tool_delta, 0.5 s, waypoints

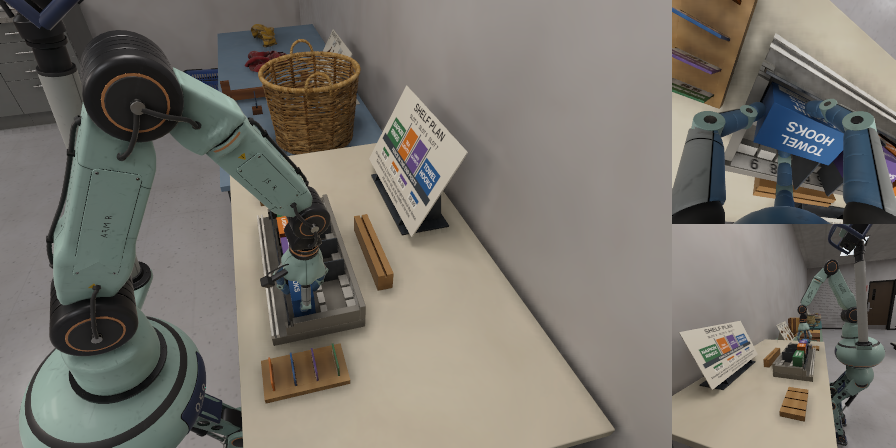R -100 716 574, -12 99 4, -19 -7 98, 52, tips 0 -31 146, 30 18 146, -30 18 146. Base. Camera 821, -2 66 75, 100 3 0

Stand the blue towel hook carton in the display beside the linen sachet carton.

R500500502500500500509t500494500i504502500m495502500 B500500500
